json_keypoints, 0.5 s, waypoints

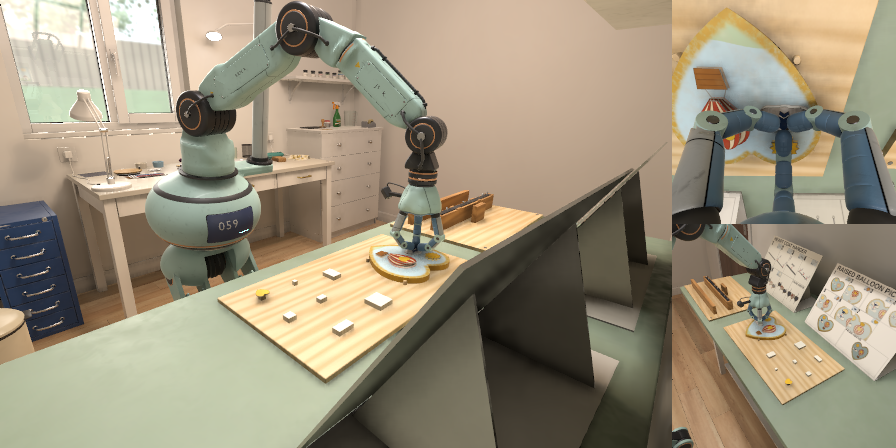R 556 176 30, -1 1 -100, 48 88 0, 10, tips 0 -13 132, 11 6 132, -11 6 132. Base. Camera 946 -482 335, -66 68 -32, 71 70 1
{"arm": {"points": [558.0, 175.7, 150.2, 549.3, 163.4, 30.2, 563.6, 189.3, 30.2], "thumb": [0.0, -13.5, 132.2], "index": [11.1, 5.9, 132.5], "middle": [-10.8, 5.8, 132.4]}, "base": [0.0, 0.0, 0.000]}

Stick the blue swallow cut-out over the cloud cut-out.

{"arm": {"points": [558.0, 176.2, 144.5, 550.1, 164.9, 24.5, 563.2, 188.9, 24.5], "thumb": [0.0, -12.7, 131.8], "index": [10.2, 5.7, 132.1], "middle": [-9.8, 5.6, 132.1]}}
